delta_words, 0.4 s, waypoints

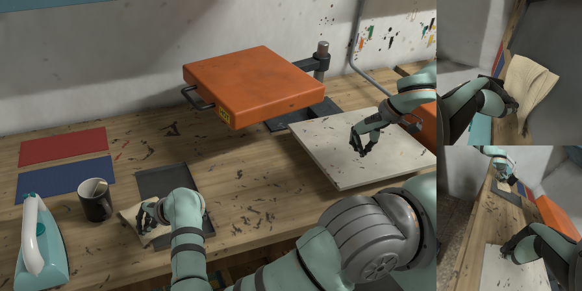R 363 655 813, 10 99 -3, -95 11 28, 0, tips 9 36 104, 18 40 105, 3 43 105. L -198 814 698, -40 90 -14, 59 14 -80, 0, tips 11 -36 104, 18 -38 104, 4 -40 106. Camera 832, -1 61 79, 100 1 0

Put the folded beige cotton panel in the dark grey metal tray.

R right 0t500503499i499499499m500498500 L down 2 near 2 tipaway 0t503489496i499506498m500505498
